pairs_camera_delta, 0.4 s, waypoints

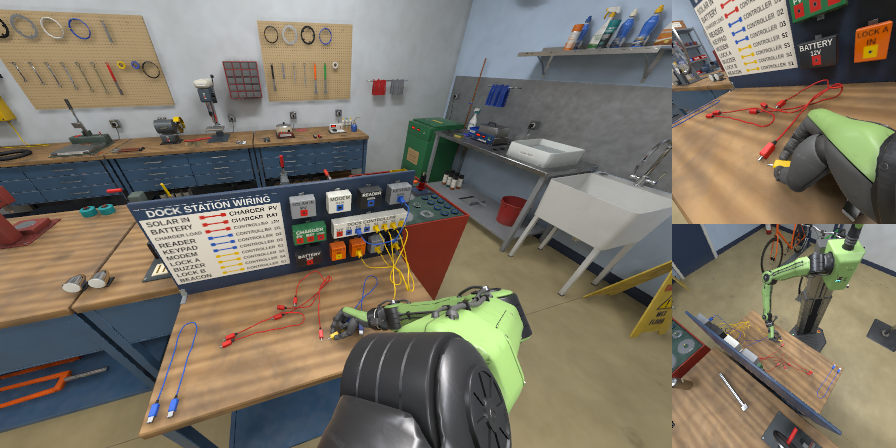R -2 368 750, -63 77 9, -50 -49 71, 0, tips 15 36 122, 16 59 123, 6 44 69, -11 41 61. Base. Head -60 36. Camera 750, 0 -81 -58

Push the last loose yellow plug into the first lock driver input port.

position x=+7 y=+4 z=+2 rotation rx=-1.7 ry=+0.5 rz=+1.1 grip=-1 thumb thumb_x=+2 thumb_y=+20 thumb_z=-9 index index_x=+4 index_y=-21 index_z=-9 middle middle_x=+0 middle_y=+0 middle_z=-4 ring ring_x=+0 ring_y=+1 ring_z=-4 | base forward=+0 left=+0 turn_left=+0.0
